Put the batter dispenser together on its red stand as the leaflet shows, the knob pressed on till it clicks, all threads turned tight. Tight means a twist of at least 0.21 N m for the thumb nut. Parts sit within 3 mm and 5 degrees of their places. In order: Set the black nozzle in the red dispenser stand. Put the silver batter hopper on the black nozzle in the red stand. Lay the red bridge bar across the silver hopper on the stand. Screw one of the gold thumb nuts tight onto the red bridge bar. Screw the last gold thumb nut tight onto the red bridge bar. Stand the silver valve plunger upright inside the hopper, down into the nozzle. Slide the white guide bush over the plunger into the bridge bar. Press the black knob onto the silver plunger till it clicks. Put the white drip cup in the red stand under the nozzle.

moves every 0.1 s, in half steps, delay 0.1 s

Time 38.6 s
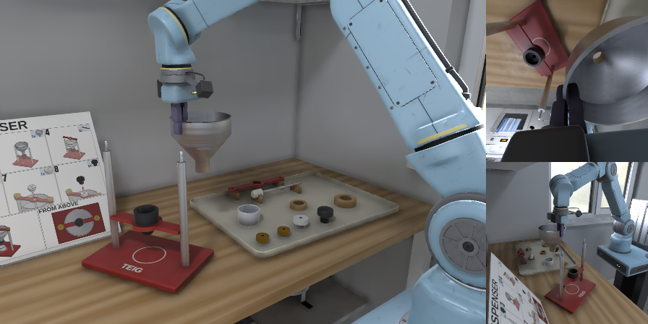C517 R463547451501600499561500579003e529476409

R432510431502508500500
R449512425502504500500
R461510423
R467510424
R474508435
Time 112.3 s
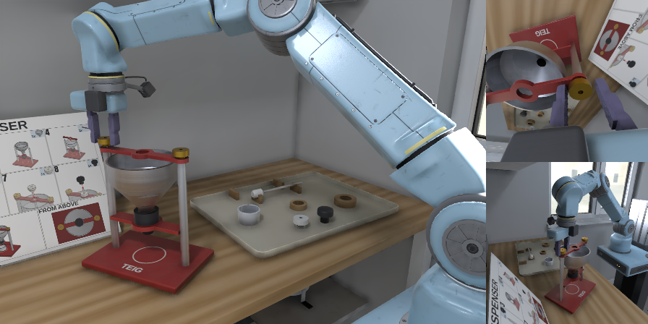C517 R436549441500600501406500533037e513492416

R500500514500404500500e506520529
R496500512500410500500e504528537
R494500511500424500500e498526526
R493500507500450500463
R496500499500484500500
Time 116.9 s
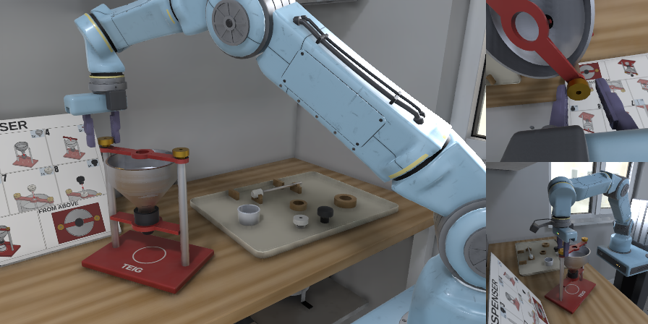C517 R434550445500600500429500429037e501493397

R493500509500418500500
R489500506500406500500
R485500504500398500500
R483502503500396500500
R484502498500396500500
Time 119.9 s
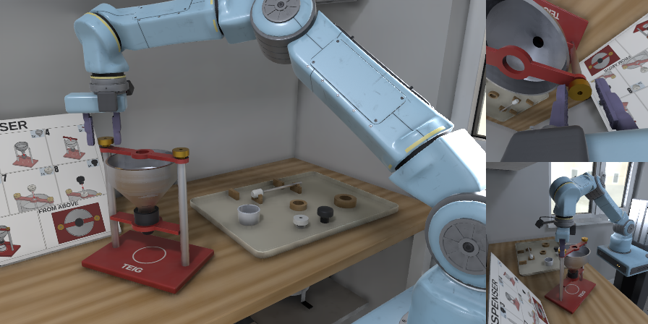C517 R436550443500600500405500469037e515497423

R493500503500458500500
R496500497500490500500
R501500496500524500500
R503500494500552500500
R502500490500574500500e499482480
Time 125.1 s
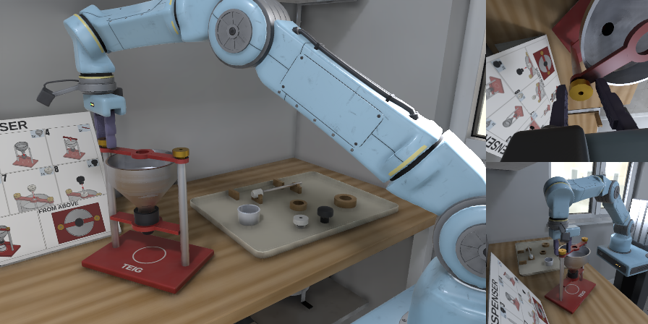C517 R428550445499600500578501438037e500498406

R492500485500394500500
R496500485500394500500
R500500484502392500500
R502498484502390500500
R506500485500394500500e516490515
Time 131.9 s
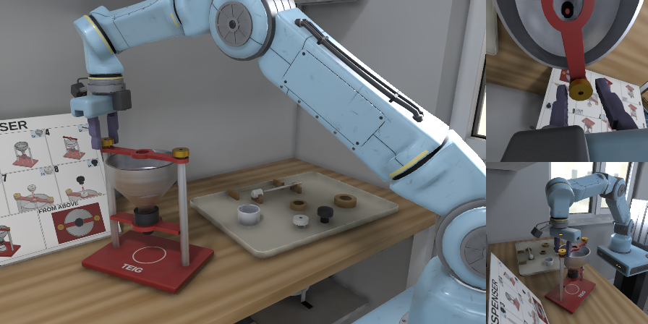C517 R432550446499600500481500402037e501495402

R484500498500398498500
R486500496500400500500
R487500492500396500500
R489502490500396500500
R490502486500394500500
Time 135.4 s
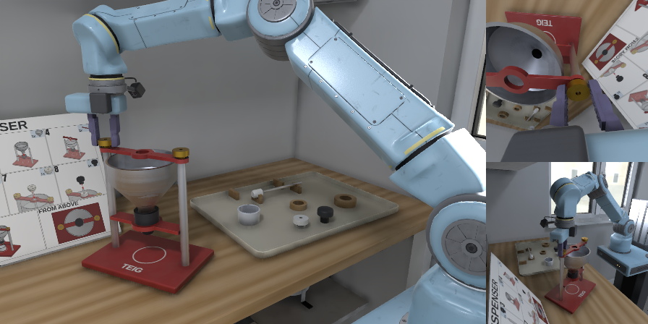C517 R435550441500600500403500524028e513493417

R493500491500600500500
R491500493500602500500
R489500494500600500500
R488500496500602498500
R488502498500606498500
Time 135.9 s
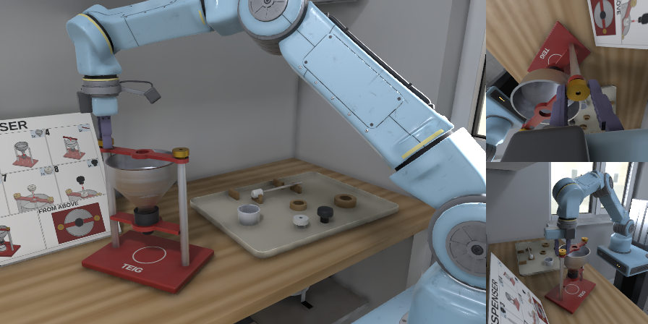C517 R433550439499600500471500596028e509492411

R488502502500608500500
R487502504500606500500
R489502506500606500500
R491502509500606500500
R492502511500606500500e484514496
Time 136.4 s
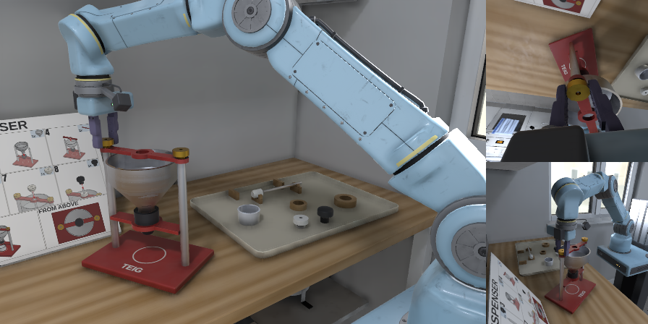C517 R429550439499600500567500574028e504495406

R494502511500606500500e486514498
R496502514500606500500e486512496
R498502514500606500500
R502502514500608500500
R504502513500608500500
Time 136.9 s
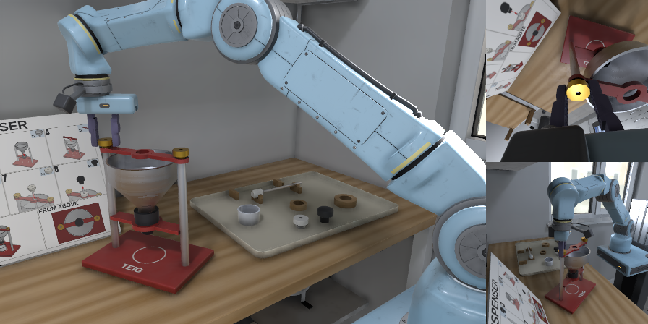C517 R428550442499600501600501493028e501497405

R506502513500602500500
R507502509500584500500
R507502505500566500500
R504500503500554500500
R502500502500538500500
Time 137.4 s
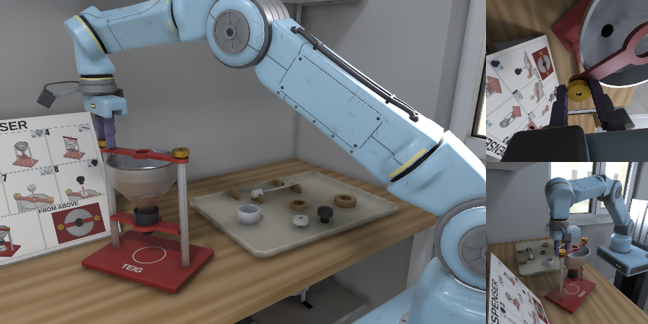C517 R430550445500600501557501418029e500497403

R502500502500520500500
hold
hold
R500500502500502500510
hold
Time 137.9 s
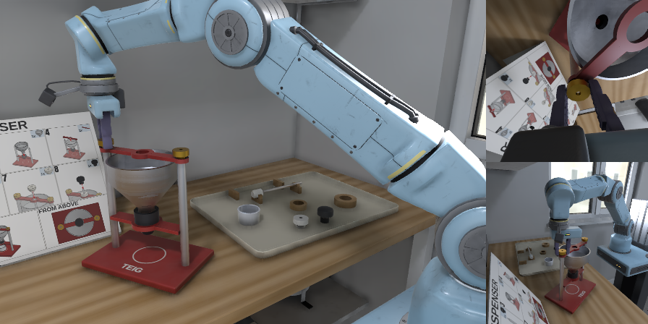C517 R430551445500600500546500411028e499497403

hold
R500500500500500500500
hold
hold
R498482502
R503466505500496500483
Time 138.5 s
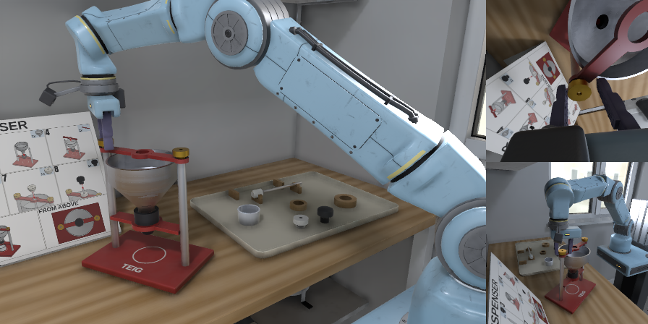C517 R430550446500600500546501411039e499497403

R536466502500482500500
R571472497500464500500
R594478494500452500500
R600488493498448500500
R609494501498444500500
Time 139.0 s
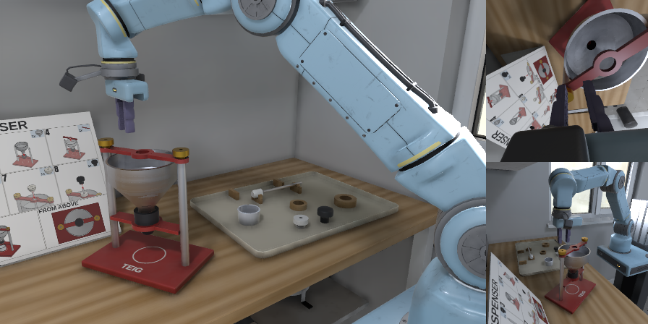C517 R445543445500600501569501428022e515480400

R614498512500438500500
R609510529500434500500
R602522548498432498500
R591532565498434498500
R579542579500434500500e538504552
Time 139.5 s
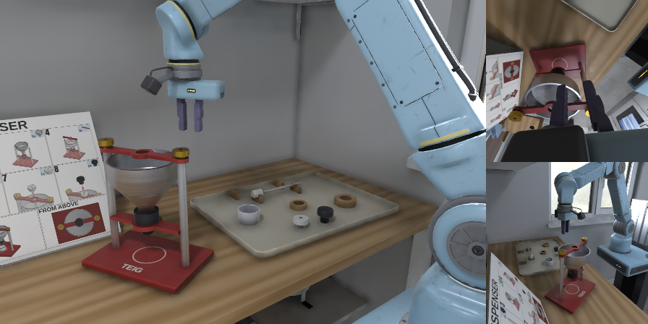C517 R475546452500600500598500480022e535470403

R573548590500434500500
R570548594500436500500
R568550594500436500500
R572550596502434500500
R570550594500436500500
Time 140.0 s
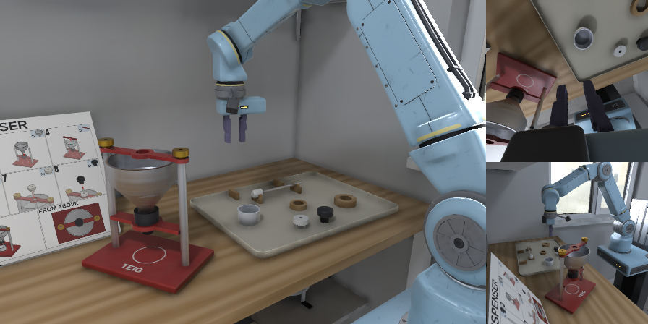C517 R493557474500600500593500536022e541475417

R570552596500434500500
R570552598500434502500
R568550594502436502500
R570550594502436500500
R570552596502436500500
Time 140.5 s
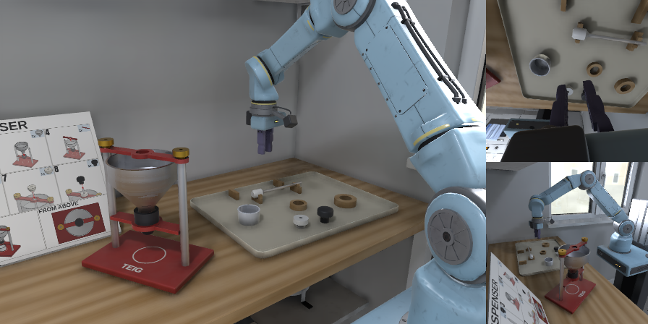C517 R515573503500600500550500586022e554491440

R568552596500436500500
R570550596500434500500
R565548591502438502500
R563548587502440502500
R552538571502452500500
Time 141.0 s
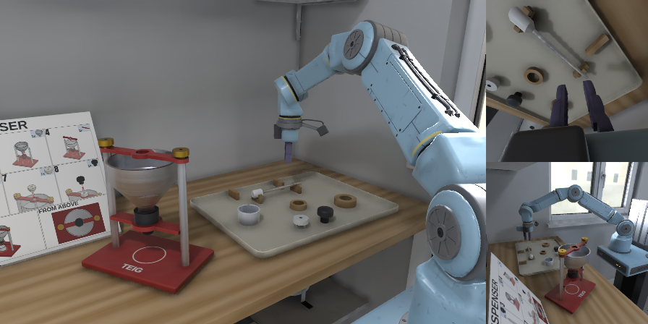C517 R535587528500600500492500600022e563514457

R535528550500466500500
R520514529500480500500
R508506513
R502500502502498500500
hold
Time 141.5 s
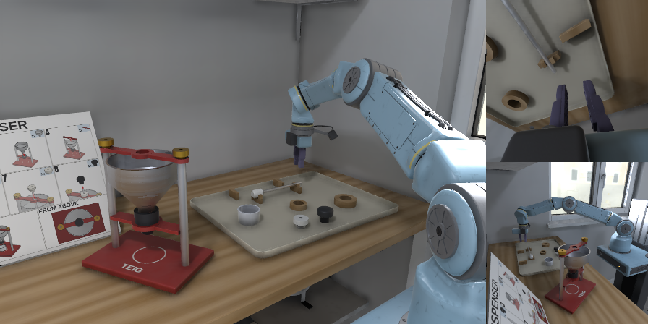C517 R542592538500600500470500595022e564524461

R498500500
hold
hold
R501506496500494500500
R504514490500488500500
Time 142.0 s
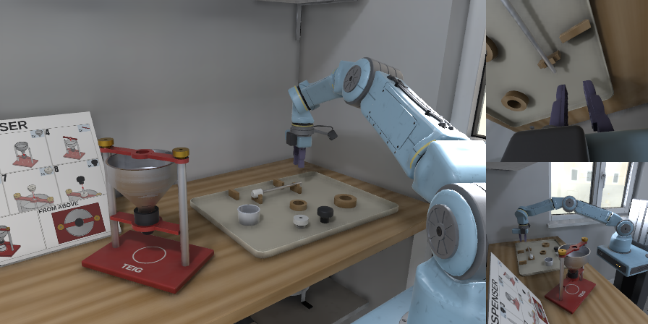C517 R542592537500600500468500595022e564523461

R507522483500480500500
R508528477500474500500
R508532475500474500500
R508532477500474500500
R506530489500484500500
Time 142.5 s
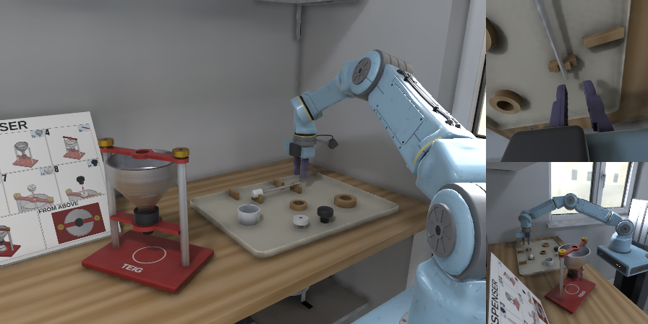C517 R544600532500600500448500585022e569520460

R500528498500496500495
R495520503
R495510505
hold
hold
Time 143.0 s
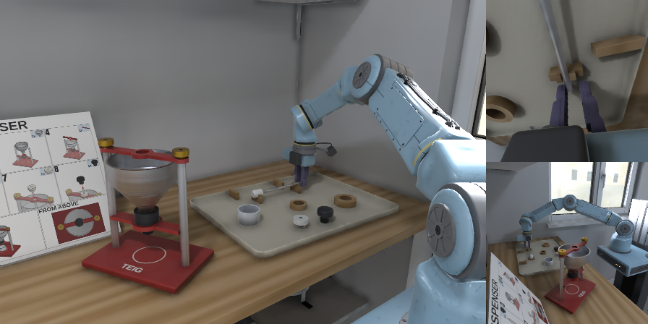C517 R543604532500600500446500584017e569522461

R500500500500500500490
hold
hold
hold
hold
R500500500500500500497
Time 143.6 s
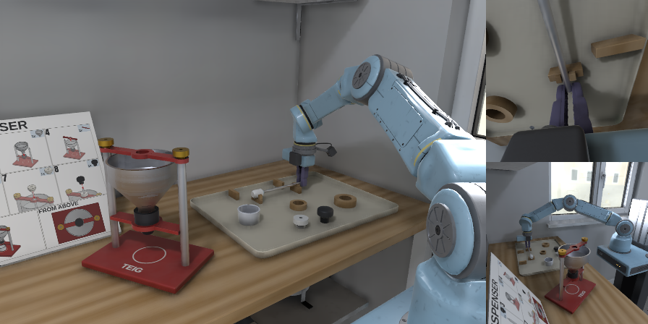C517 R543604532500600500446500584007e569522461

hold
hold
R498482500
R494460497500500502500
R487438490497500504500
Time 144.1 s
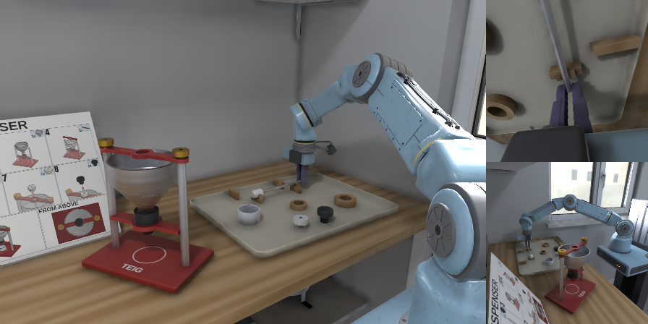C517 R543600532500600500446500584007e569520460

R480424485497500506500e506460485
R471420481495500507500
R465422476493500509505
R454430471492500511500
R449436466493500509500
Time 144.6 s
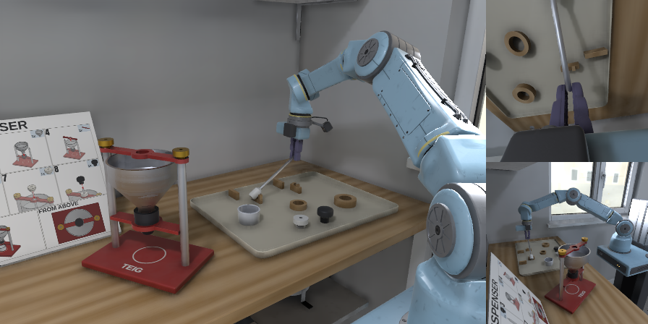C517 R535582527494600496446500584007e569511456

R447442463503500496500
R445450463514500478500
R447450465521500467500
R449448466526498462500
R453444464526498462500
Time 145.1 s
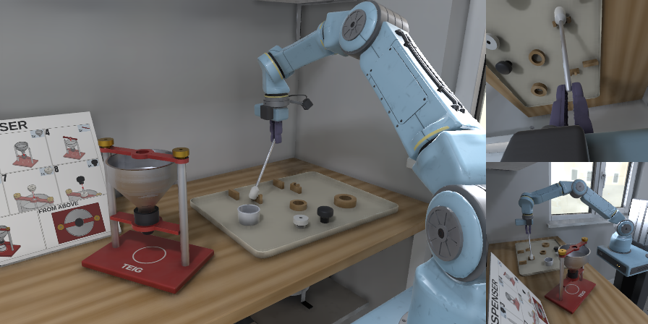C517 R519565516513599508446500584007e554495444

R457442461521498467500
R468432444516494478500
R479420426508488489500
R487412417505486495500
R487414415503484494500
